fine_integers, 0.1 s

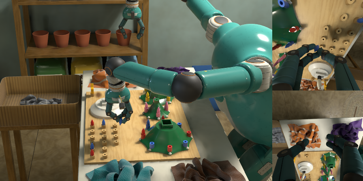R 462 -443 964, 0 0 -100, -100 -1 0, 47, tips 0 -32 145, 12 32 147, -12 31 147. L 558 148 856, -6 -16 -99, 99 10 -8, 0, tips 0 7 144, 12 -13 148, -12 0 143. Base. Camera 631 1543 1714, -9 -88 -47, -100 9 1
46211,-44335,96410,22304,-22114,12,4659,0,-3218,14533,1152,3180,14671,-1152,3121,14650,55753,14781,85552,20573,22822,-2457,0,0,679,14439,1151,-1311,14761,-1152,-21,14300,0,0,0

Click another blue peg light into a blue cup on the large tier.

46200,-44353,96414,22305,-22113,16,4682,0,-3202,14496,1152,3221,14667,-1151,3074,14638,51773,14238,87048,22505,21563,-2260,0,0,-1039,13529,1151,746,13841,-1152,685,13920,-7,-6,0
